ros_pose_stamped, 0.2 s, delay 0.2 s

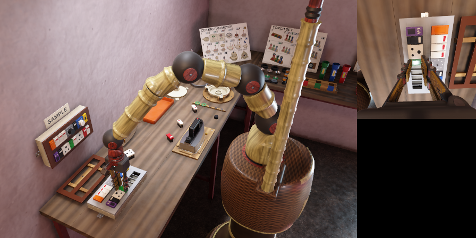R 571 339 73, 0 0 -100, 100 0 0, 28. Base. Camera -47 1026 1122, 35 -72 -61, -90 -44 0
pose: {position: {x: 0.5713, y: 0.3395, z: 0.0725}, orientation: {x: 0.706, y: 0.708, z: -0.002, w: 0.001}}
gripper: {position: 0.0276}
base: {forward: 0.0000, left: 0.0000, turn_left: 0.000}

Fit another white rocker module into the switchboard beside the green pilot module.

pose: {position: {x: 0.5688, y: 0.3384, z: 0.0784}, orientation: {x: 0.706, y: 0.708, z: 0.001, w: 0.002}}
gripper: {position: 0.0304}
base: {forward: -0.0002, left: -0.0001, turn_left: 0.000}
